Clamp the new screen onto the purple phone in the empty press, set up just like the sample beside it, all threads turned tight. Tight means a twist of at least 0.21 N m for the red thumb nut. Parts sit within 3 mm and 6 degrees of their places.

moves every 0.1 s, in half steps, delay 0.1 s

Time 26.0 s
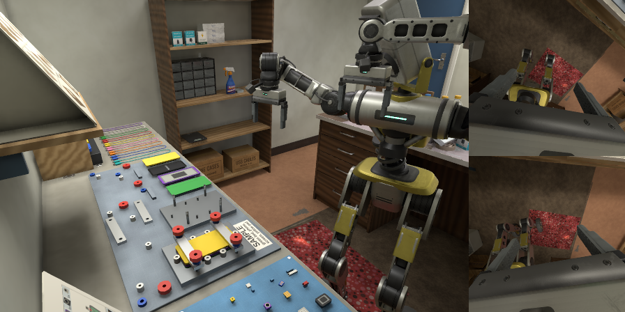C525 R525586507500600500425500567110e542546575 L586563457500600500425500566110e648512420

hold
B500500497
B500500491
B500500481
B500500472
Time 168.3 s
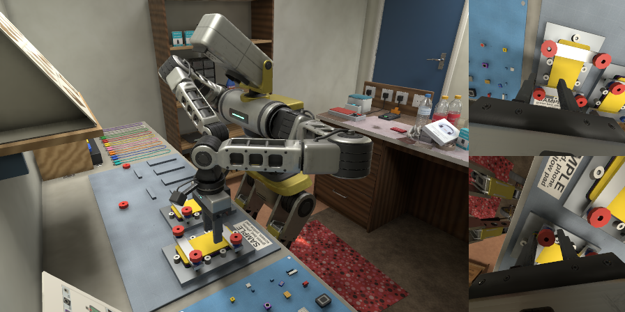C525 R481626446500600500481500402039e446536498 L479617393500600500450500587041e552563385

R500500500500386500500
R500500500500386500500
R500500500500386500500
R500500500498386499500
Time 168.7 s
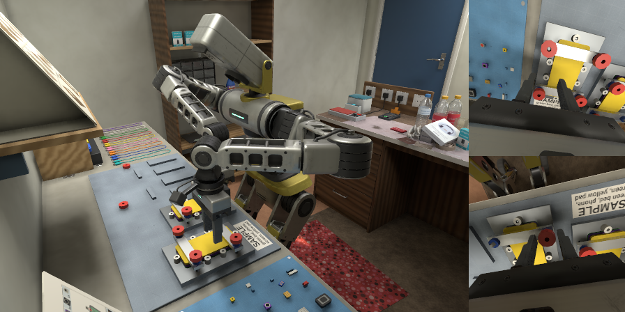C525 R481626446500600500563500422039e440543498 L479617393500600500450500587041e552563385

R500500500498386499500e487520499
R500500500500386500500
R500500500500386500500
R500500500500386500500
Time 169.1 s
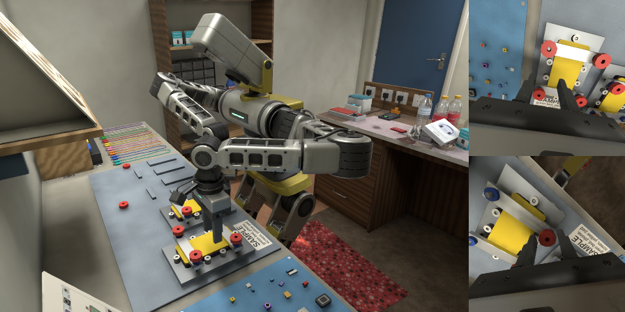C525 R481626446500600500599500487039e437548498 L479617393500600500450500587041e551563385

R500500500500384500500
R500500500500384500500
R500500500500386500500
R500500500500386500500
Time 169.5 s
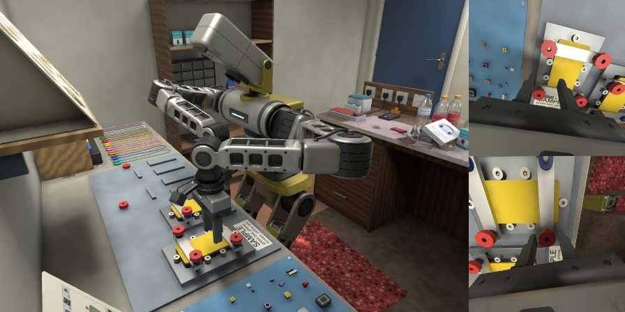C525 R481626446500600500566500575039e434554498 L480617393500600500450500587041e552563385

R500500500498386499500
R500502500500386500500
R500500500500386500500
R500500500500386500500
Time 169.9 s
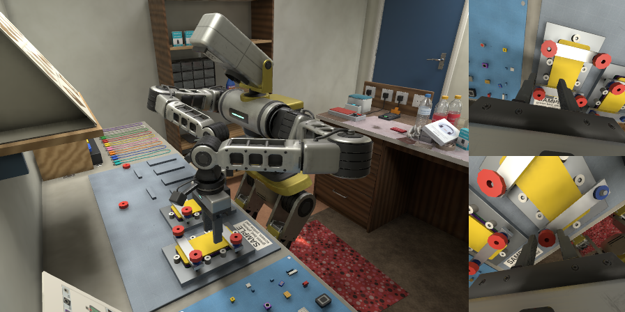C525 R481626446500600500485500599039e433558498 L479617393500600500450500587041e552563385

R500500500500386500500e497508501
R500500500500386500500
R500500500500386500500
R500500500500386500500
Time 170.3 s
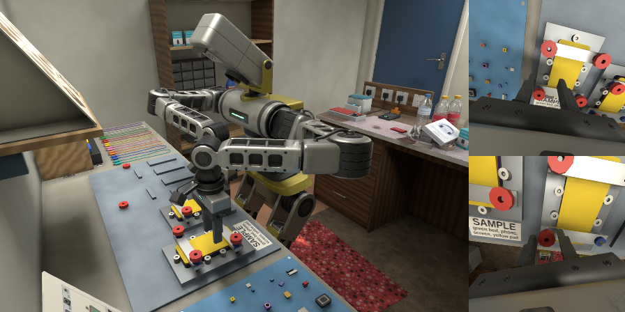C525 R481626446500600500415500552039e432561498 L480617393500600500450500587041e552563385

R500500500500386500500
R500500500500394500500
R501500498500434500500
R500500500500486500485
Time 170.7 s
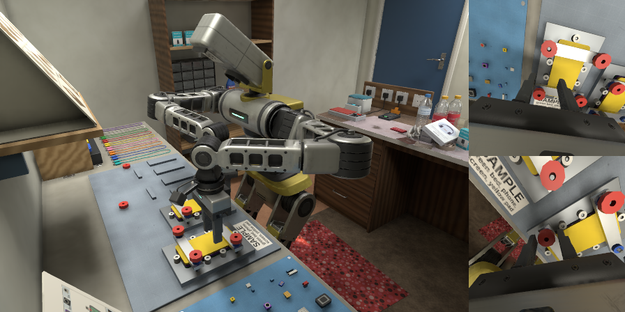C525 R481626446500600500404500471039e431564498 L480617393500600500450500587041e552563385

R502502501500546500500
R500502500500592500500
R500502500500610500500
R500502500502614501500e504480500
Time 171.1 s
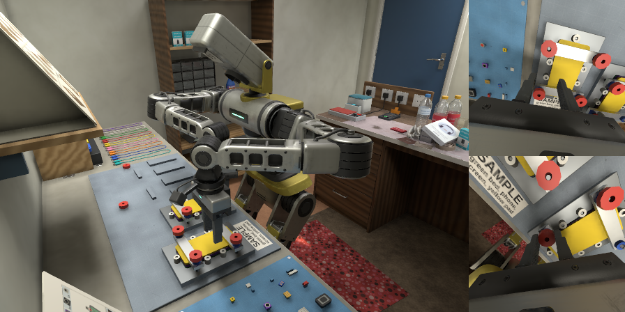C525 R481626446500600500400500496029e432564498 L480617393500600500450500587041e552563385

R500502500502616501492
R500502500500616500500
R500502500500614500500
R500502500500614500500
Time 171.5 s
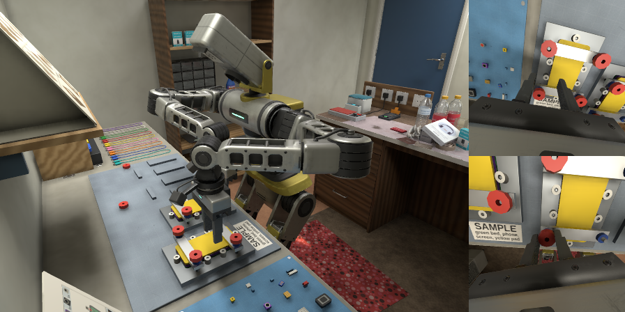C525 R481626446500600500433500574029e432560498 L480617393500600500450500587041e551563385

R500502500500614500500
R500502500500614500500
R500502500500614500500
R500502500500614500500
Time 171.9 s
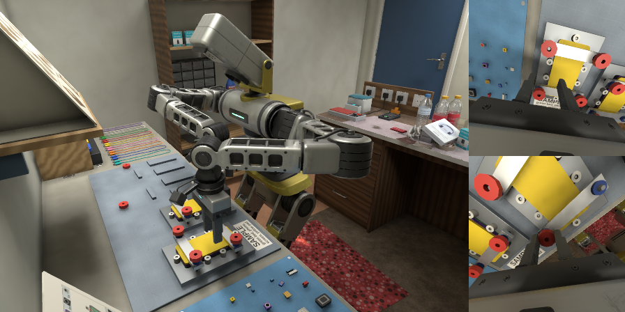C525 R481626446500600500513500599029e433557498 L480617393500600500450500587041e552563385

R500502500500614500500e510478499
R500502500502614501500
R500502500502614501500
R500502500500614500500
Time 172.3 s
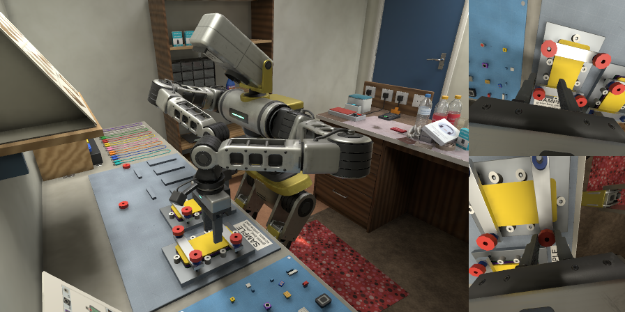C525 R481626446500600500584500554029e435552498 L480617393500600500450500587041e552563385

R500502500500616500500
R500502500500616500500
R500502500500614500500e518470501
R500502500500614500500
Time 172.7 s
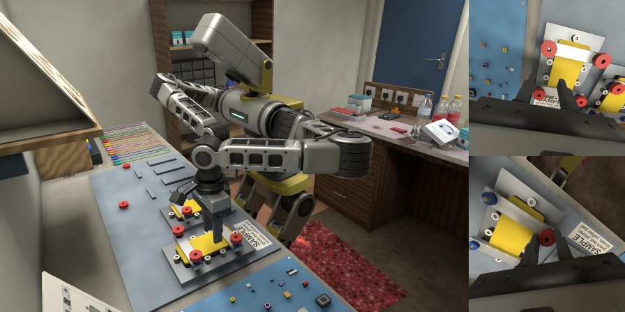C525 R481626446500600500595500470029e437548498 L480617393500600500450500587041e552563385

R500502500500614500500
R500502500500614500500
R500502500500614500500
R498502499500614500500
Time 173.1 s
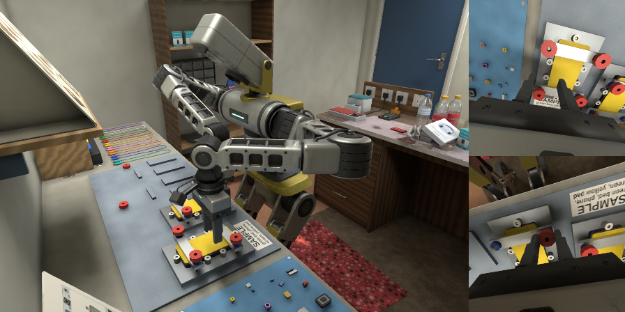C525 R481626446500600500539500408029e442541498 L480617393500600500450500587041e552563385

R498502499500614500500
R498502499500606500500
R498502499500566500500
R498502499500524500500
